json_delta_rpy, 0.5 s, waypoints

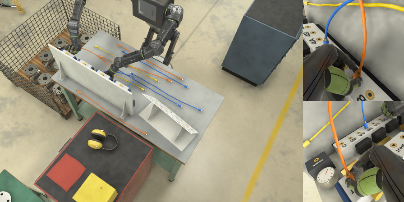R 654 -314 1022, 61 -44 -66, -3 82 -57, 1, tips 16 36 124, 16 59 125, 7 45 62, -10 44 56, -22 41 51. L 658 12 861, 67 28 -69, 5 91 42, 2, tips 18 -35 124, 19 -59 126, 7 -45 63, -10 -43 56, -22 -42 51. Base. Camera 1391 816 2550, -42 -23 -88, -54 84 3

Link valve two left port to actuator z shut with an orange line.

{"right": {"position": {"x": 4.4, "y": -0.8, "z": -0.7}, "rotation": {"roll": 0.1, "pitch": -0.7, "yaw": 0.8}, "grip": 0.00, "thumb": {"thumb_x": 0.4, "thumb_y": 26.7, "thumb_z": -11.9}, "index": {"index_x": 5.1, "index_y": -26.8, "index_z": -12.9}, "middle": {"middle_x": 0.0, "middle_y": 0.1, "middle_z": 0.0}, "ring": {"ring_x": -0.1, "ring_y": 0.2, "ring_z": -0.4}, "little": {"little_x": 0.7, "little_y": -0.8, "little_z": 0.8}}, "left": {"position": {"x": 4.1, "y": 0.6, "z": -1.0}, "rotation": {"roll": 0.0, "pitch": -0.3, "yaw": 0.0}, "grip": 0.00, "thumb": {"thumb_x": -1.0, "thumb_y": -27.9, "thumb_z": -12.4}, "index": {"index_x": 2.1, "index_y": 28.4, "index_z": -13.9}, "middle": {"middle_x": 0.0, "middle_y": -0.1, "middle_z": 0.0}, "ring": {"ring_x": -0.5, "ring_y": 0.4, "ring_z": 0.4}, "little": {"little_x": 0.5, "little_y": 0.4, "little_z": 0.4}}, "base": {"forward": 0.5, "left": -0.5, "turn_left": 0.0}}
